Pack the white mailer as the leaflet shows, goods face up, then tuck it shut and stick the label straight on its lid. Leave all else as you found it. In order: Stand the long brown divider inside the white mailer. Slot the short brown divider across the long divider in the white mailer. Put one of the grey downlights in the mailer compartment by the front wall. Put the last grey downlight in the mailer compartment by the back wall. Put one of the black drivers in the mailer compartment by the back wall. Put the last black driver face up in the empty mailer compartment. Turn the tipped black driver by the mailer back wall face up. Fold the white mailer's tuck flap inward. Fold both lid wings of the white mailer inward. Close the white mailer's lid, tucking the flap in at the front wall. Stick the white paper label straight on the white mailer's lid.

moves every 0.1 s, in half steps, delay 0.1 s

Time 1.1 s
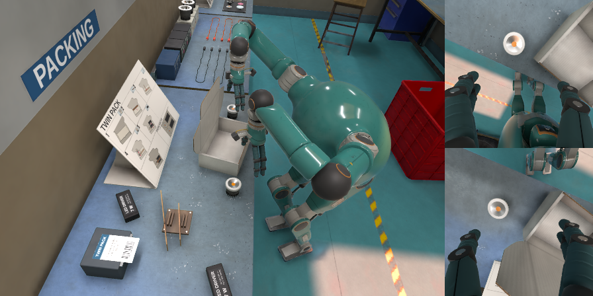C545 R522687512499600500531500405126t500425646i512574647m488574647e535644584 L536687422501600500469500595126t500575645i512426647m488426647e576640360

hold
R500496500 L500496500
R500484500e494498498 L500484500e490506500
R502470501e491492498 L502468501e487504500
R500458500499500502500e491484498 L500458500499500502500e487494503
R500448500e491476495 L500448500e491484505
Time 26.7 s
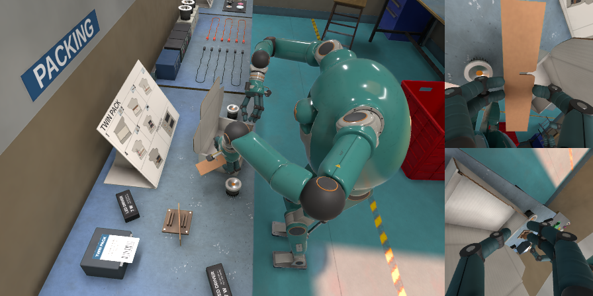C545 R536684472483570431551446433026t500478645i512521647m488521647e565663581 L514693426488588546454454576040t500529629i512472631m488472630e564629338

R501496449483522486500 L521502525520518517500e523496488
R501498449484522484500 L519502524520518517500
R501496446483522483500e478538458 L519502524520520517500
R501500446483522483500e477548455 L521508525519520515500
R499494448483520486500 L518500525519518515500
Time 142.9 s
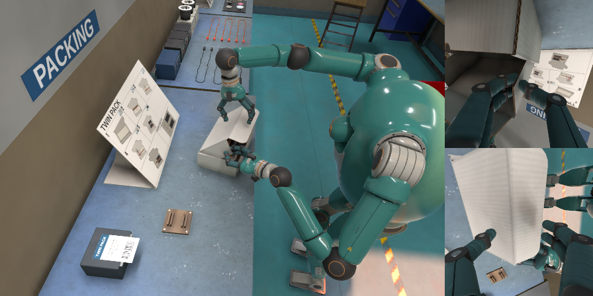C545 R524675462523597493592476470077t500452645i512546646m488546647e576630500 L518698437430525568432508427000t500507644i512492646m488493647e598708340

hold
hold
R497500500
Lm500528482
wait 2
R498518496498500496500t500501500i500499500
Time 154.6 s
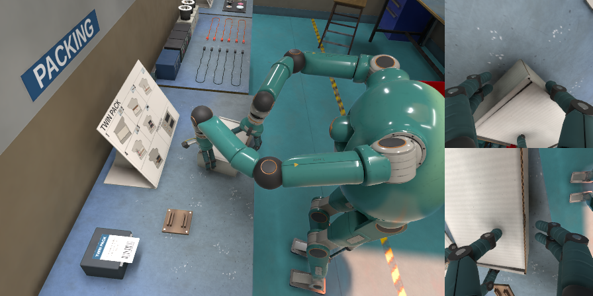C545 R531706458478597507592523468055t500463645i512535646m488535647e580645519 L496714446506598516461487591089t500554646i512448647m488448647e543659381

R507476498t500507501i500496501m500496500 L477474471t500493500i500504500m500503500
R503456500t500512500i500489500m500488500 L472464461t500486500i500512500m500511500
R495444503498500496500t500512500i500488500m500488500 L476460460500496503500i500512500m500511500
R476440516499500494500t500512500i500488500m500488500 L477446450500486510500i500512500m500511500
R456436528498498493500t500507500i500488500m500489500 L477432437499474517500i500512500m500512500
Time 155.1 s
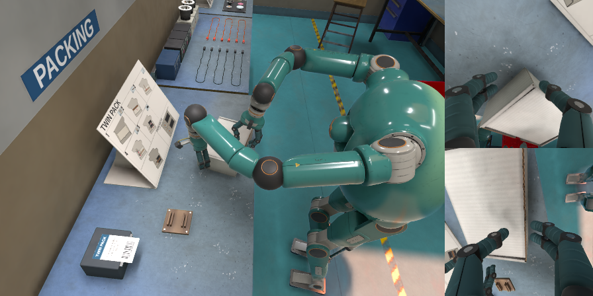C545 R531697458481598506593520468032t500476645i512525646m488525647e580641519 L490706437504599517459486590067t500542646i512458647m488457647e542655378

R442440535496498492500t500504500i500495500m500495500 L475432420501468521500t500497500i500512500m500512500
R434446539496500492500t500503500i500495500m500495500 L476442407502466523500t500492500i500512500m500512500e517488410
R430456541498500493500t500506498i500496498m500496498 L473458397502464523500t500488500i500512500m500513500
R427464541498500493500t500502500i500497500m500497500 L473472392505464522500t500488500i500505500m500506500
R434480539498500493500t500505499i500496499m500495499 L474486387507466524500t500488500i500505500m500506500
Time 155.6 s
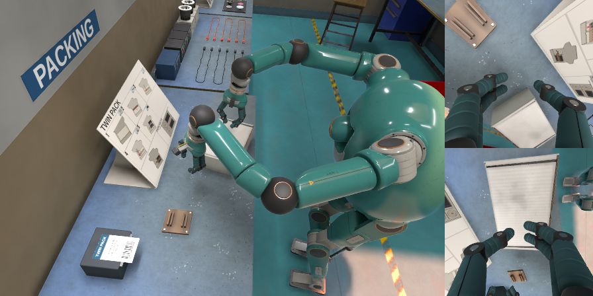C545 R513682470490599503594511468013t500485644i512515646m488515646e578632513 L482690411476596515436473572037t500530646i512476647m488476647e547650350

R444492534498500496500t500499501i500500501m500500501 L473494385508468525500t500494498i500506498m500506498
R465498520t500498501 L474502387511468525500t500497500i500502500m500503500
L474508387512466523500t500493498i500504499m500505499
L474516387514468524500t500486495i500509497m500509497
L472520386514470524500t500499500i500501500m500501500
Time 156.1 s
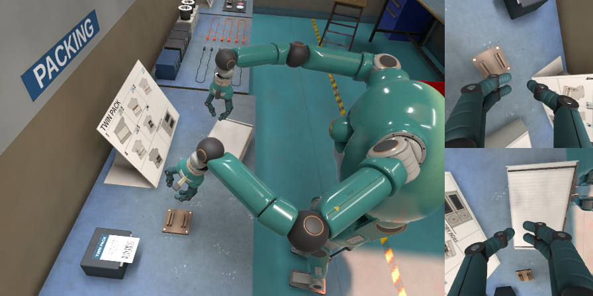C545 R505680475492600502594509468014t500484645i512515647m488515647e577631506 L474690380451586513426451546017t500517643i512483645m488483645e561649327

L471526388515470526500t500505502i500496501m500496501
L468530391518470525500i500494502
L464536393518472525500
L461536400518474525500
L463534420516478521500
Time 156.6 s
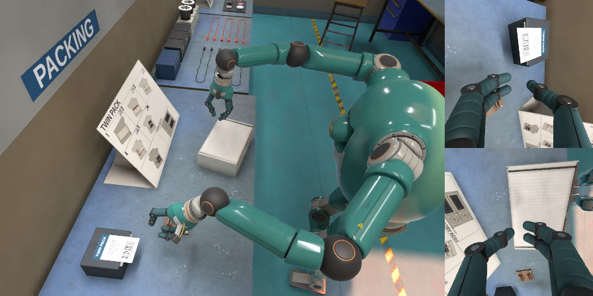C545 R505680475491600503594509468014t500484645i512515647m488515647e577631506 L464698351430571510431429517025t500522645i512479646m488480646e573652315

L467528442513482516500
L480516468508490509500
hold
hold
hold
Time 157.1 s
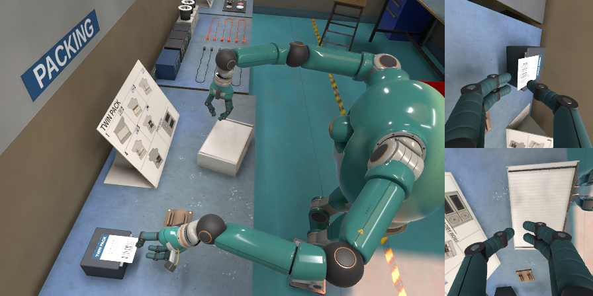C545 R505680475491600503594509468014t500484645i512515647m488515647e577631506 L459701343424564508436423507025t500522645i512479646m488480646e574656315

hold
hold
L490510502
L481520505500498500500
L475526505500496500500
L475526502500496500500
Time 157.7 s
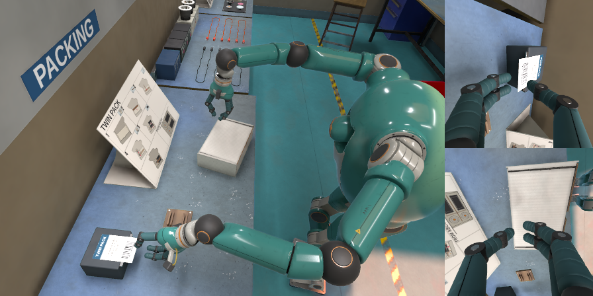C545 R505680475491600503594509468014t500484645i512515647m488515647e577631506 L457703343424564508436424507025t500522645i512479646m488480646e573658317

L475520502
L475514502
L475510502
L475506502
L483502502
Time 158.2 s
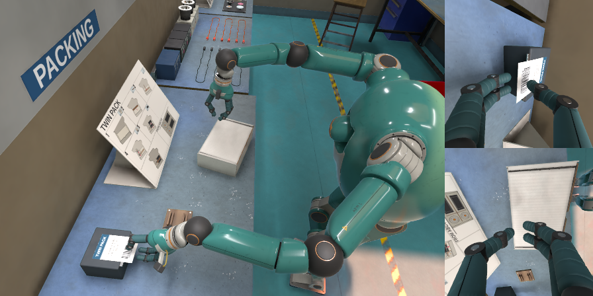C545 R505680475491600503594509468014t500484645i512515647m488515647e577631506 L450709344424564507436424506025t500522645i512479646m488479646e566663325

hold
hold
Lt500496500i500504500m500503500
Lm500504500
Lt500496500i500505500m500504500
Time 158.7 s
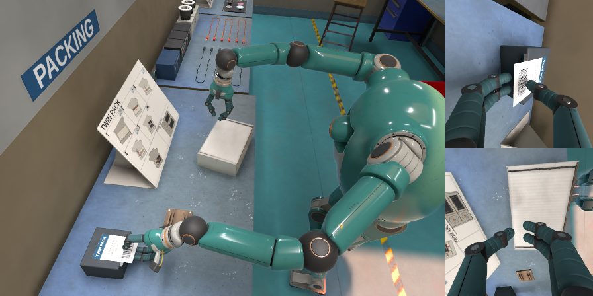C545 R505680475491600503594509468014t500484645i512515647m488515647e577631506 L448709344424564507436423506020t500519645i512482646m488481646e566663326

Lt500496500i500505500m500504500
Lt500496500i500505500m500504500
Lt500496500i500505500m500504500
Lt500496500i500505500m500504500
Lt500496500i500505500m500504500
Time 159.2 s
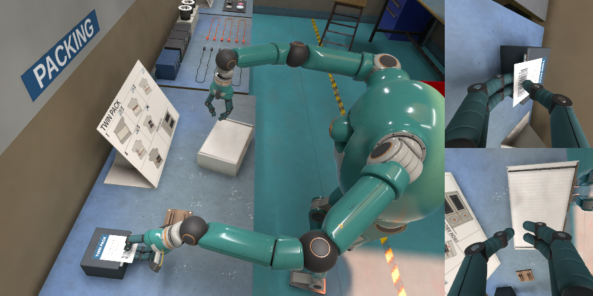C545 R505680475491600503594509468014t500484645i512515647m488515647e577631506 L448709344424564507436423506009t500514645i512488647m488487646e566663326

Lt500496500i500505500m500504500
Lt500501500i500505500m500505500
Li500505500m500505500
Li500501500m500505500
Lt500497499i500501499m500500499
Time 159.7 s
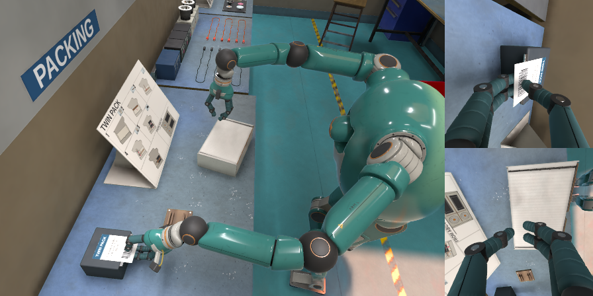C545 R505680475491600503594509468014t500484645i512515647m488515647e577631506 L448709344424564507436423506002t500513645i512494647m488494647e566663326

Lt500493498i500503498m500502499
Lt500491497i500506497m500504498
Lt500492497m500505498
Lt500492497i500507497
hold
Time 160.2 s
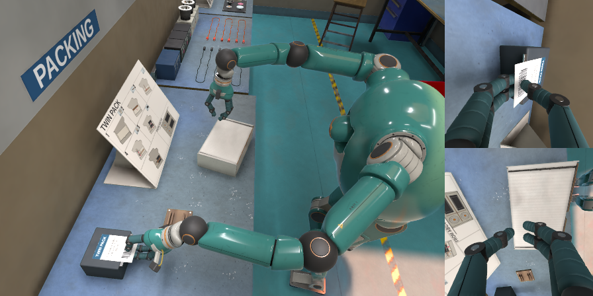C545 R505680475491600503594509468014t500484645i512515647m488515647e577631506 L448708344424564507436423506000t500511645i512495646m488494646e566663326

Li500506498
hold
hold
L507490498
L514476499
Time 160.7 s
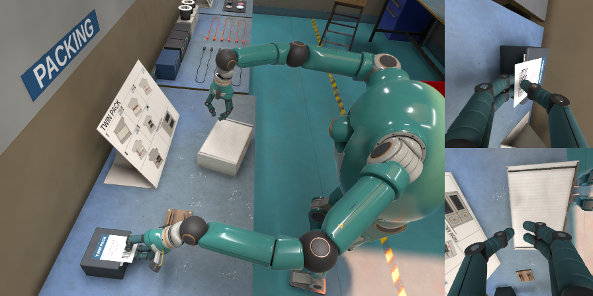C545 R505680475491600503594509468014t500484645i512515647m488515647e577631506 L448708344424564507436423506000t500511645i512496646m488495646e566663326

L523464498
L528454497t500492497m500504498
L533448498
L535444498t500493497
L537442499m500505498
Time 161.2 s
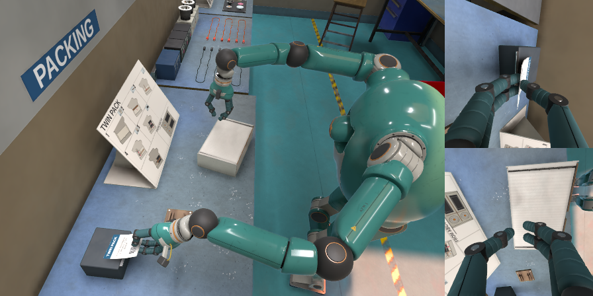C545 R505680475491600503594509468014t500484645i512515647m488515647e577631506 L455697344424564506436423506000t500509645i512497646m488495646e570657319

L539444506
L545440530500502500500
L552434559500504500500
L557442581500506500500
L559454595500508500500
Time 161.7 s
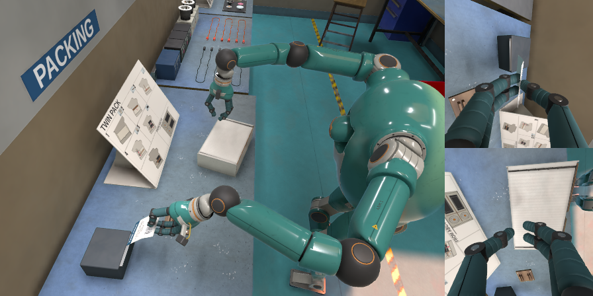C545 R505680475491600503594509468014t500484645i512515647m488515647e577631506 L468681352424564508436423507000t500509645i512496646m488495646e577645312

L558466602500508497500e491486505
L558470605500506497500
L556478606500506500500
R498496499500500500500 L554480607502508501500
L556488608501508498500
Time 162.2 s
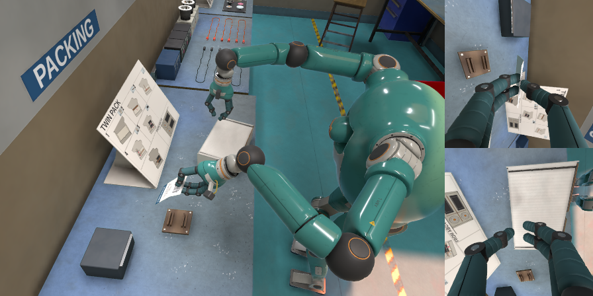C545 R505680475492600503594509468014t500484645i512515647m488515647e576631506 L485672383425564513437423511000t500509645i512496646m488495646e572645315

R500502500 L555490610500506500500
L553494611500506500500
L553498611500506500500
L552502610500506500500e443526578
L553504611500508500500
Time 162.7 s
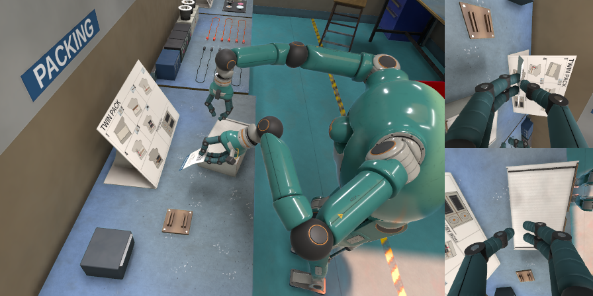C545 R505680475492600503594509468014t500484645i512515647m488515647e577631506 L500671413425564517437423515000t500509645i512496646m488495646e557654332

L553508611501508498500
L553516611500506497500
L550516612500506500500e456504601
L550520612500506500500e461472595
L550530609500506500500e468462593
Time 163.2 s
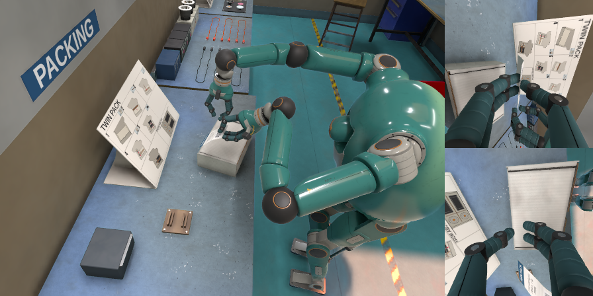C545 R505681475492600503594509468014t500484645i512515647m488515647e577631506 L513674440427564521438424518000t500509645i512496646m488495646e547658354

L547536604500508500500e475460591
L543554590500508500500e485486581
L535560571500506500500e494498567
L524558543e500508541
L513552516e501518514
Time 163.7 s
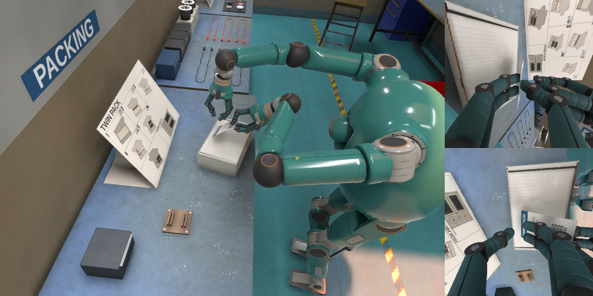C545 R505680475492600503594509468014t500484645i512515647m488515647e577631506 L524686464427564525440423522000t500509645i512496646m488495646e542652377

L510552500e504528498
L507552498e507530495
L507548498i500506497m500504498e507528495
L507548498e507526495
L504528498e503516497
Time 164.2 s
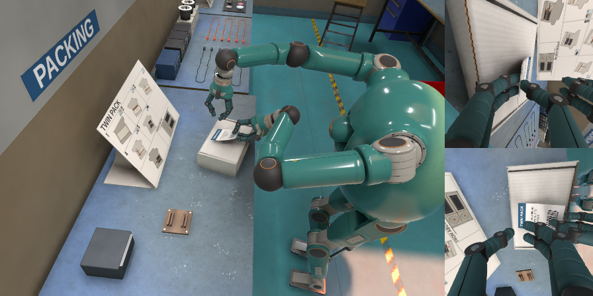C545 R505680475492600503594509468014t500484645i512515647m488515647e577631506 L527700464428564526440423522000t500509645i512497646m488495646e543658379

L500508500
hold
hold
hold
hold
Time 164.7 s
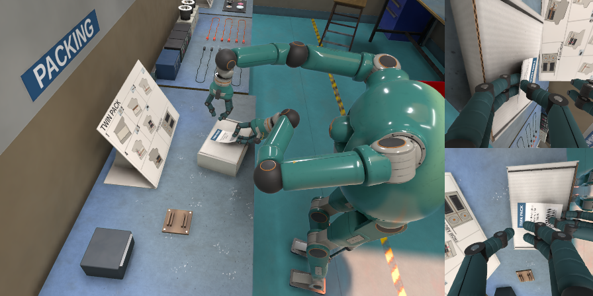C545 R505680475492600503594509468014t500484645i512515647m488515647e577631506 L527702464428564526440423522000t500509645i512497646m488495646e543660379

L502500504500494500500
L502500507500490500500e498492524
L502498507e498488519
L500498503500498500500
hold
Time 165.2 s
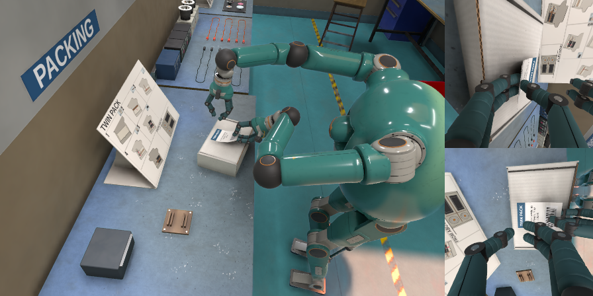C545 R505680475492600503594509468014t500484645i512515647m488515647e577631506 L527702465427564522439423519000t500509645i512497646m488495646e543659382

hold
R498526499
R496552499
R496568499 L500502500
R494568501500502500500
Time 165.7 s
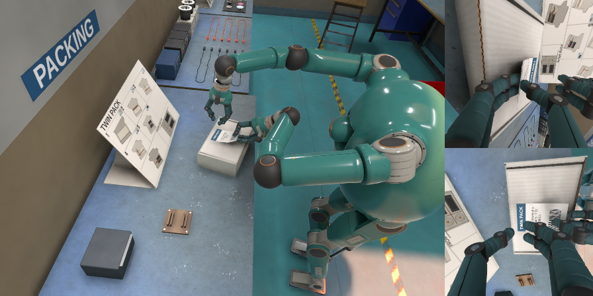C545 R505688475492600503594509468014t500484645i512515647m488515647e576634506 L527702465427564522439423519000t500509645i512497646m488495646e543659382

R496566499
R496558499e499524494
R497542500e500514497
R500528500
R500522500
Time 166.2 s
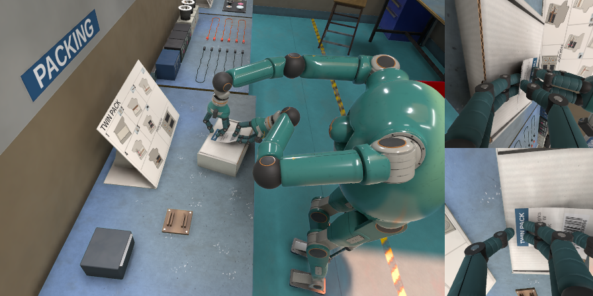C545 R504702475492600503594509467014t500484645i512515647m488515647e576642504 L527702465427564522439423519000t500509645i512497646m488495645e543659382

R500524500
R500524500 Lm500503499
Rm500502501
Ri500503502m500503502
hold
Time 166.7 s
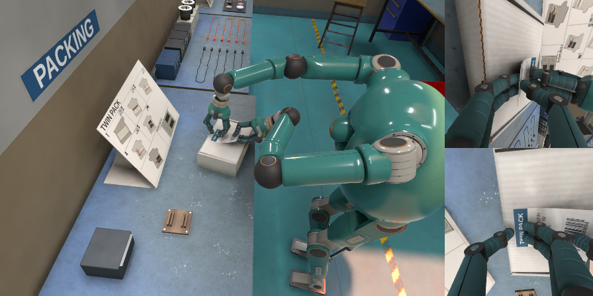C545 R504703474492600503594509467012t500484645i512513645m488513645e576643504 L527702465427564522439423519000t500509645i512496646m488495645e543659382

Ri500504503m500504502 Lt500495498i500505498m500502500
R497518503 Lt500498499i500502499m500501500e497490503
R496516502i500505503m500505502 L499496502t500501500i500499500m500499500
R497514500i500505504m500505503 Lt500502500i500498500m500498500e495478503
R499514502m500505503 L499496502t500503500i500496500m500497500
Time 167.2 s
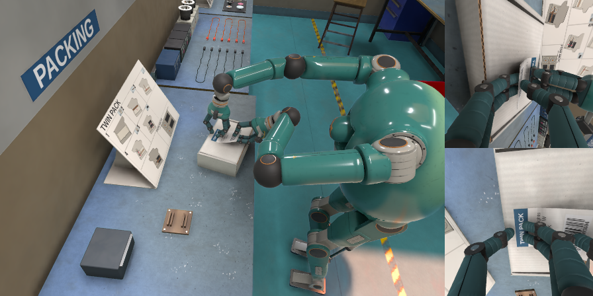C545 R504703474492600503594508467013t500484645i512514645m488514646e576643504 L527702465427564522439423519000t500511645i512495646m488494646e543657383

Ri500505504m500505503 Lt500504500i500495500m500496500
Rm500506502 L500496500t500506500i500488500m500491500e499490502
Ri500506503m500506502 L503496500i500487499m500491500
Rm500506502 L508498496i500489499m500492500
L514500496i500496500m500494500e499494502
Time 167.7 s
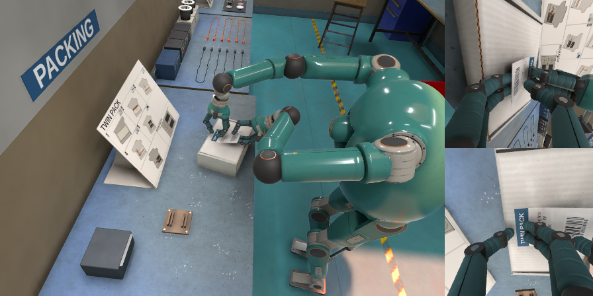C545 R504703474492600503594508467014t500484646i512514647m488515647e576642504 L527701465426564522439423519017t500517645i512481646m488483647e542655383

Ri500506503 L517498496i500501500m500496499e497486503
L519496495i500503501e496482505
L522498495e496482505
Ri500504502 L521498494e496482505
Rm500502501 L517498496m500499499e497482503
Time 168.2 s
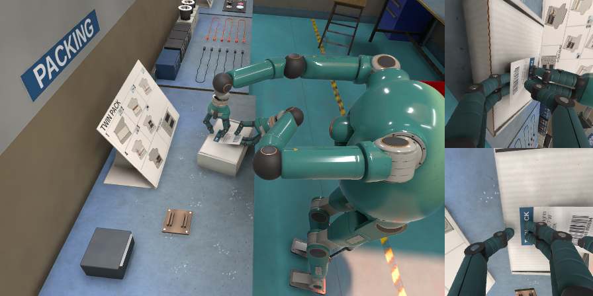C545 R504702474492600503594508467016t500484646i512516647m488517647e576642504 L531701464426564522439423519019t500517645i512482647m488481646e542652384

Ri500504502m500502501 L511500496m500502500e499482504
Rm500502501 L508500496e499484504
Rm500501501 L511500496m500503501e497492503
L511500496e497496503
R497518503m500501501 L508500496m500501500e499492504
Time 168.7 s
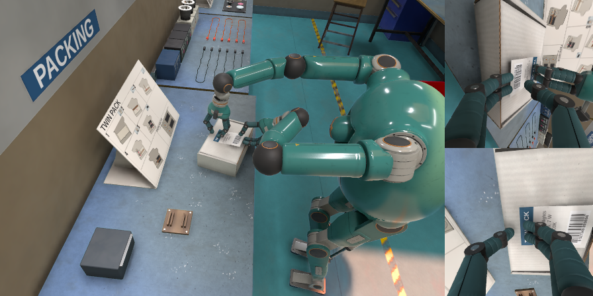C545 R504703474492600503594508467015t500484646i512515647m488516647e576643504 L535701462427564522439423519017t500517645i512483647m488483647e541648385

Rm500501501 L508500496e499488504
Rm500500501 Le499490504
hold
hold
Rm500499501 L497500500
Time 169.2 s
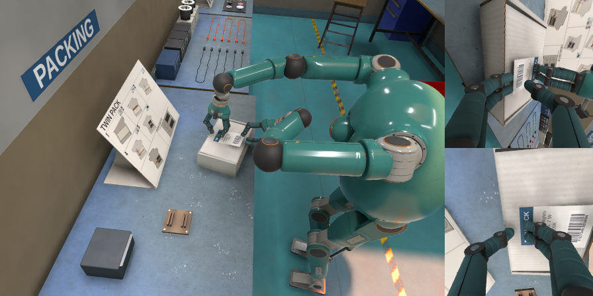C545 R504703474492600503594508467015t500484646i512515647m488516647e576643504 L536701462427564522439423519017t500517645i512483647m488483647e541646386

Rm500499500
Ri500505502 L492498488502502491500
L484496466501506477500
Rm500499500 L475492443501508462500
Ri500505502m500498500 L468488429501510452500
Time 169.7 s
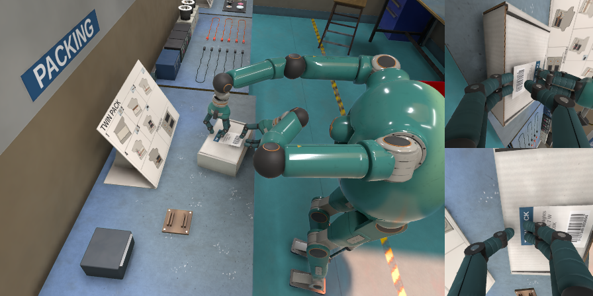C545 R504703474492600503594508467015t500484646i512515647m488516647e576643504 L534700455438575525428434521017t500517645i512483647m488483647e541642373

L462490430502512447500e526450371
L457494442502514444500
L450500464503512443500
Rm500498500 L443510487501512439500
L439514504500514440500
